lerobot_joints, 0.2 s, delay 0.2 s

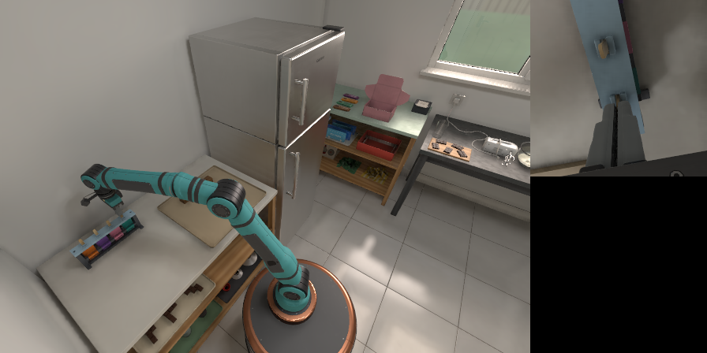R joints -40 24 71 0 85 112, 704 535 937, 1 0 -100, 95 30 0, 2. Base. Camera -299 444 1835, 59 -44 -67, -60 -80 0
{"j1.pos": -39.8, "j2.pos": 23.9, "j3.pos": 70.8, "j4.pos": -0.2, "j5.pos": 84.8, "j6.pos": 112.4, "grip.pos": 2, "forward.pos": 0.0, "left.pos": 0.0, "turn_left.pos": 0.0}

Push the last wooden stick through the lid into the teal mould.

{"j1.pos": -39.8, "j2.pos": 24.0, "j3.pos": 72.1, "j4.pos": -0.1, "j5.pos": 83.4, "j6.pos": 112.4, "grip.pos": 0, "forward.pos": -0.1, "left.pos": -0.1, "turn_left.pos": 0.0}
